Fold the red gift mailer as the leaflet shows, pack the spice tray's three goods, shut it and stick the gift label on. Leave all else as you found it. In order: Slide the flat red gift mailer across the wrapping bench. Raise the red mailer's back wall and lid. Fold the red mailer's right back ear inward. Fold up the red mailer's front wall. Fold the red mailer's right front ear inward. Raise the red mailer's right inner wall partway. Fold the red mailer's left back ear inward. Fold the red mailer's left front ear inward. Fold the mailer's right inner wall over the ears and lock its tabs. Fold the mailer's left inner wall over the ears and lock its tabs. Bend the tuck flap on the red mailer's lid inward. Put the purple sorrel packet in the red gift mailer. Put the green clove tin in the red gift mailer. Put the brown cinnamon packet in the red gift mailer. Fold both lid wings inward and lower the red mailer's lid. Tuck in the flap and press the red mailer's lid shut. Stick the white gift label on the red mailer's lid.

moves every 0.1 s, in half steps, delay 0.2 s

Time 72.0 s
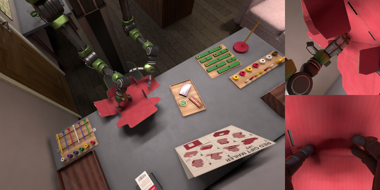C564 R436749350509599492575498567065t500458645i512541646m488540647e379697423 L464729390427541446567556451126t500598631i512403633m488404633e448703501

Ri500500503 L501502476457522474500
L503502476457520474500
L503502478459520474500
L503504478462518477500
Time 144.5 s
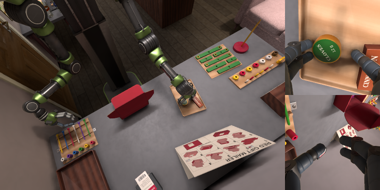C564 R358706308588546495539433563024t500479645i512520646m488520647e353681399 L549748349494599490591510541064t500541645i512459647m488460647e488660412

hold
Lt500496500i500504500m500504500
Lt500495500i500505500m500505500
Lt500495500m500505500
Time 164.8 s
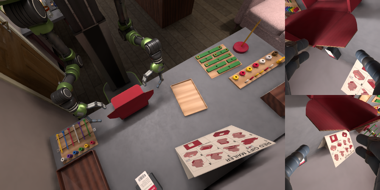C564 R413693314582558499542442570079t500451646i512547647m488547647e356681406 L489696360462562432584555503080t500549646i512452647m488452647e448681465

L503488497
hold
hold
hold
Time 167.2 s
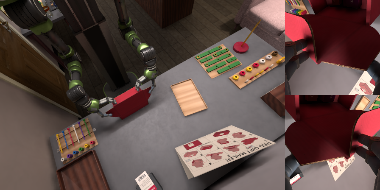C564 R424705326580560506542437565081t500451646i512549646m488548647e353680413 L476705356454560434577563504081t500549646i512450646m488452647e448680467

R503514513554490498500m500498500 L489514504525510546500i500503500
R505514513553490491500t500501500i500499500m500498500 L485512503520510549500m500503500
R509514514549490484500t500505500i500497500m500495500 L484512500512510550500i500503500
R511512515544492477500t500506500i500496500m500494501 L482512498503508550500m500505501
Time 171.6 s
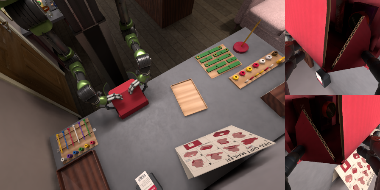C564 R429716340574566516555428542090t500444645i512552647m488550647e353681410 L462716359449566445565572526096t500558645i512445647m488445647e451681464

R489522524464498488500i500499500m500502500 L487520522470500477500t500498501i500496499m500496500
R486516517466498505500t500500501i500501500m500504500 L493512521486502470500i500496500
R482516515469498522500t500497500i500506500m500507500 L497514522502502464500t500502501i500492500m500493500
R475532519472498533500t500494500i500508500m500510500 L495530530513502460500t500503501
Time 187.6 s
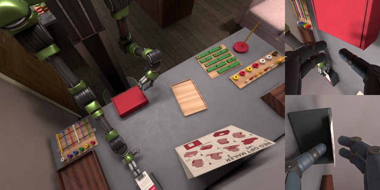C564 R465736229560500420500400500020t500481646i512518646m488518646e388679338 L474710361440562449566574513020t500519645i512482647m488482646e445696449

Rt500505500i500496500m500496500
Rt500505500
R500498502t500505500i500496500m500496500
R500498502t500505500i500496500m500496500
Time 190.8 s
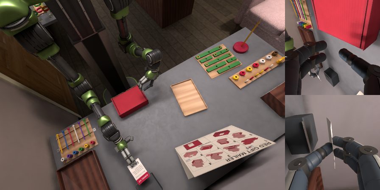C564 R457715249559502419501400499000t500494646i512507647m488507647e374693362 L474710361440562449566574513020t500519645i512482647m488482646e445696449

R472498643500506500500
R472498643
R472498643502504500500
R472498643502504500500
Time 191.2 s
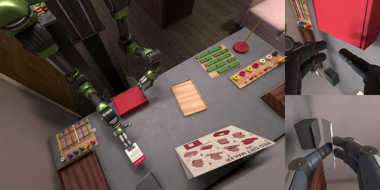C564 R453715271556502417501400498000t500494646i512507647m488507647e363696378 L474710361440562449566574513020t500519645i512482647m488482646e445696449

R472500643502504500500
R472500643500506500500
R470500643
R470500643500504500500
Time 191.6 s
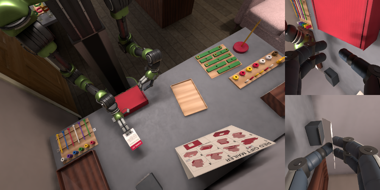C564 R449715293554504416502400497000t500494646i512507647m488507647e351696389 L474710362440562449566574513020t500519645i512482647m488482646e445696449

R470500643502504500500
R472500643502504500500
R472500643502506500500
R472500643
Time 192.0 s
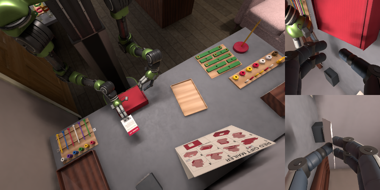C564 R444716315552505415502400496000t500494646i512507647m488507647e337694393 L474710362440562449566574513020t500519645i512482647m488482646e445696449

R472498643500506500500
R473500641
R475500634502504502500
R477500624502504502500
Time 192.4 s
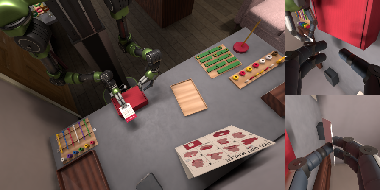C564 R440716337550506413502400495000t500494646i512507647m488507647e327691385 L474710362440562449566574513020t500519645i512482647m488482646e445696449

R481500606
R485500587502504500500
R489502557
hold
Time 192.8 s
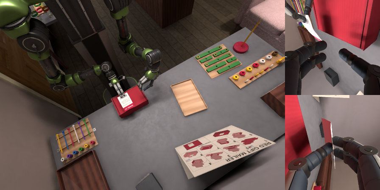C564 R436716355548507413503400494000t500494646i512507647m488507647e329691374 L474710361440562449566574513020t500519645i512482647m488482646e445696449

hold
hold
hold
hold
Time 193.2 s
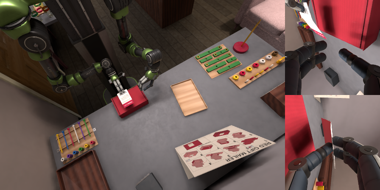C564 R436716360547507412503400493000t500494646i512507647m488507647e332692371 L474710362440562449566574513020t500519645i512482647m488482646e445696449

R500520500505500503500 L480502489502500500500
R500540498514500509500 L458506476506500501500
R500550500526500514500 L429508460510500500500
R497546503535500520500 L411512450514500501500
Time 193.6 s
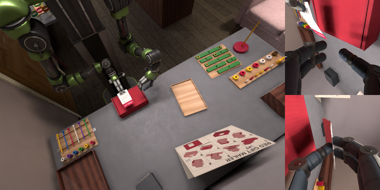C564 R436717360547509412504400492000t500494646i512507647m488507647e332692371 L473710361440562449566574513020t500519645i512482647m488482646e445696449

R496538507542500522500 L398512443516498502500
R496530509546500524500 L395516440518498502500
R496524507548500525500 L398530441518498502500
R497518505544500522500 L407548447516500502500
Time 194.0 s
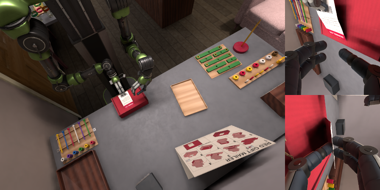C564 R435725360545528415513404475000t500494646i512507647m488507647e332692373 L460712353440565454565573519020t500519645i512482647m488482646e449696449

R499510504533500516500 L433568461516500502500
L458580476514500501500
L480578487512500503500
R500500502503500503500t500505497i500498499m500498499 L493568496510500502500
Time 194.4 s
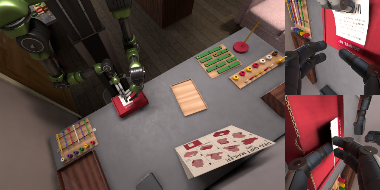C564 R435728361541551424524414455000t500494646i512507647m488507647e332693378 L446720345440569460565572526020t500519645i512482647m488482646e453696444

R500498498509500506500t500502499i500499500m500499500 L498546500
R503494497518500510500t500499500i500501500m500501500
R504492493526500514500t500498500i500502500m500502500
R506490491530500515500t500496500i500504500m500504500 Lt500506502
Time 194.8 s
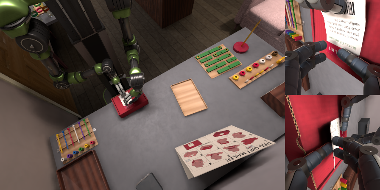C564 R435728361539555426526416452000t500493646i512508647m488508647e333693379 L445729344439570463564571530016t500515644i512482647m488482646e453697442

R506490489531500515500t500495500i500505500m500505500 L496506501t500508503
R504490491530500515500t500487500i500510500m500510500 Lt500509504
R500492498522500511500t500487499i500507500m500507500 Lt500510504
R494496507t500488499m500505500 Lt500511504
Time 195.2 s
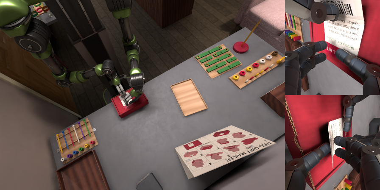C564 R436727360534568436532427440006t500489646i512512647m488512647e337694383 L445730344439571463564571530014t500514643i512482647m488482646e453697442

R491498514t500493499 Lt500512504
R487498520t500496499 Lt500513504
R487498524 Lt500515504
R486496528498500500500t500499500 Lt500516504
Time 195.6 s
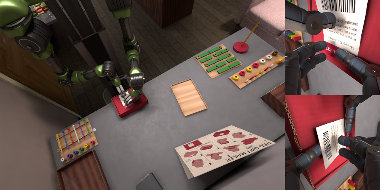C564 R435727360532574441534433434023t500477645i512518647m488518647e340695384 L445730344439571464564571530014t500514644i512482647m488482646e453697442

R479490538489500495500t500502500 Lt500517504
R475484550479500491500t500504501 Lt500517504
R468480561470500485500t500505501 Lt500518504
R468478563469500483500 Lt500519504
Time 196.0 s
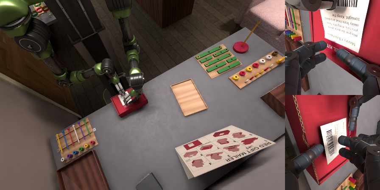C564 R433726365532572439534431436024t500477645i512518647m488518647e338694383 L445730344439570463564571530015t500515644i512482647m488482646e453697442

R473482547476500487500t500502500
Lt500520505
Lt500520505
R499498504 Lt500521505
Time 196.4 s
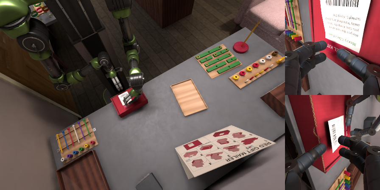C564 R428723373537560429528420447020t500481646i512518647m488518647e333693375 L444729344439570463564571530016t500516644i512482647m488482646e453697442

Lt500521504
Lt500522504
R495498497498498500500t500496500i500504500m500504500 L502506502
R461492481493498496500t500488500i500512500m500512500 L501490504t500523504
R422484462485500493500t500480500i500520500m500520500 L499470506t500523504
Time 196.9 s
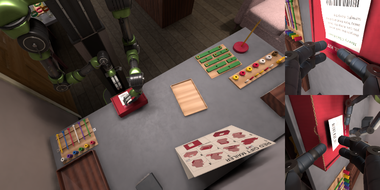C564 R428722374538559428527419448020t500481646i512518647m488518647e333693374 L444729344439570463564571530017t500516645i512482647m488482646e453697442

R391478447478500489500t500475500i500526500m500525500 L496452507498498500500t500522503
R374474441474500486500t500473500i500528500m500528500 L490448506496500499500t500517502
R368472438472500486500t500472499i500528499m500528499 L473474494496500499500t500508501
R374472441474500486500t500472499i500528499m500526499 L457508480t500489499
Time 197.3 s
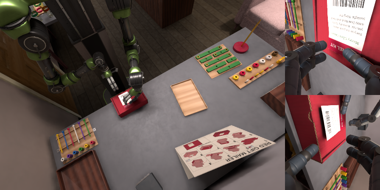C564 R419721370540553425525415453055t500463646i512535647m488535647e324689368 L444726345439570463564571530031t500530648i512482647m488482646e453697442

R408478455480500489500t500479499i500521499m500521499 L460538479t500482497
R449486472 L474550486t500483497
Rm500506500 L491540496
Ri500501500 L498522502
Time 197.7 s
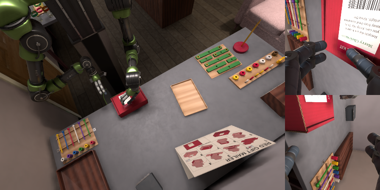C564 R400717361543540419519408465122t500429645i512569647m488568647e311676348 L439725343440570462564571529029t500529648i512482647m488482646e454697441

L499494504
L496472509
L480470535
L468480561
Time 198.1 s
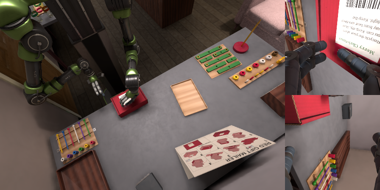C564 R398716359544538418518407467126t500425645i512574646m488574647e311673344 L438729342440570462564571529017t500517645i512482647m488482646e454697442

L468508561
L480528543
L491530521
L498518508
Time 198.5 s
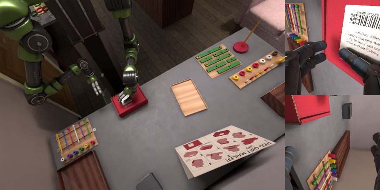C564 R398716359544538418518407467126t500425645i512574646m488574647e311673344 L435726347440570462564571529020t500519646i512482647m488482646e454696448

L500492502
L496472507
L482468533
L468480561
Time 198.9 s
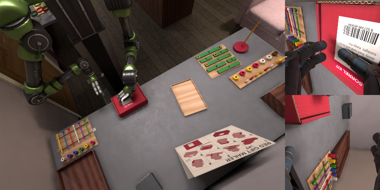C564 R398716359544538418518407467126t500425645i512574646m488574647e311673344 L434729350440570462564571529018t500518645i512482647m488482646e454696451

L470508561
L480528543
L491530521
L496520507
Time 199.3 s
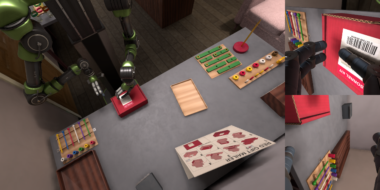C564 R398716359544538418518407467126t500425645i512574646m488574647e311674344 L430726356440570462564571529020t500519646i512482647m488482646e454695456

L500492502
L505470503
L529468517
L555480531
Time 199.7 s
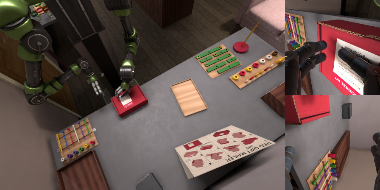C564 R398716359544538418518407467126t500425645i512574646m488574647e311673344 L429729359440570462564571529019t500518645i512482647m488482646e455694459

L555508531
L536528522
L516532512
L505520505
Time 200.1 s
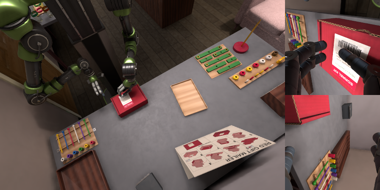C564 R398716359544538418518407467126t500425645i512574646m488574647e311674344 L435726362439570462564571529020t500519646i512482647m488482646e453694462

L502492502
L503470497
L517468469
L531480441
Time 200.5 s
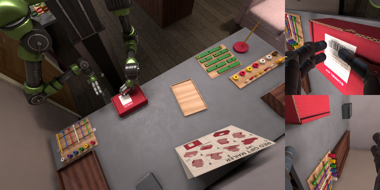C564 R398716359544538418518407467126t500425645i512574646m488574647e311673344 L437729363439570462564571529019t500518645i512482647m488482646e452693463

L531508441
L521528460
L510532484
L505520497
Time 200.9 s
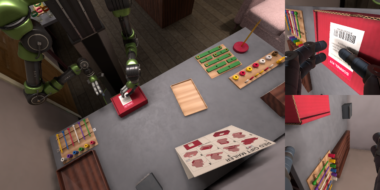C564 R398716359544538418518407467126t500425645i512574646m488574647e311674344 L440726357439570462564571529020t500519646i512482647m488482646e452695456

L502492502
L500472502
L500454502
L505444503498500500500
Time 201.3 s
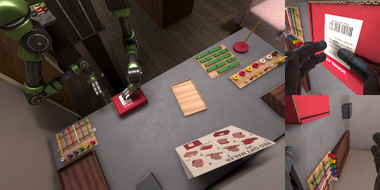C564 R398716359544538418518407467126t500425645i512574646m488574647e311673344 L441729354439570462564571529018t500517645i512482647m488482646e452695454

L530434513493500503500
L560426524487500503500t500504500i500496500m500496500
L582422535481500504500t500512500i500488500m500487500
L596420540475500503500t500520500i500480500m500480500
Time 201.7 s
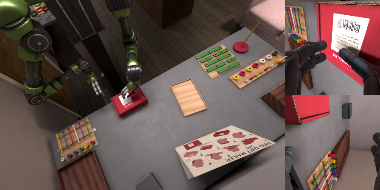C564 R398716359544538418518407467126t500425645i512574646m488574647e311674344 L442722355440570461564571528020t500519646i512482647m488482646e452696453

L597420544471500502500t500525500i500474500m500474500
L593424543471498500500t500527500i500472500m500472500
L566444533478498499500t500528500i500472500m500472500
L538466521t500528500i500474500m500473500
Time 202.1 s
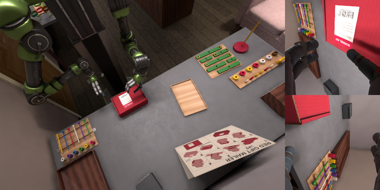C564 R398716359544538418518407467126t500425645i512574646m488574647e311673344 L456709360438563454563575520056t500537646i512465647m488465647e447695454

L516486510494500499500t500521499i500479499m500479499
hold
hold
hold
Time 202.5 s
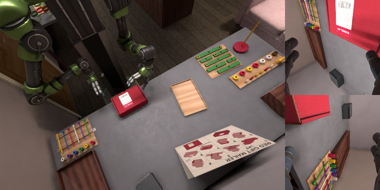C564 R398716359544538418518407467126t500425645i512574646m488574647e311673344 L464702363439559447563577513123t500571646i512431647m488431647e443695454

hold
hold
hold
hold
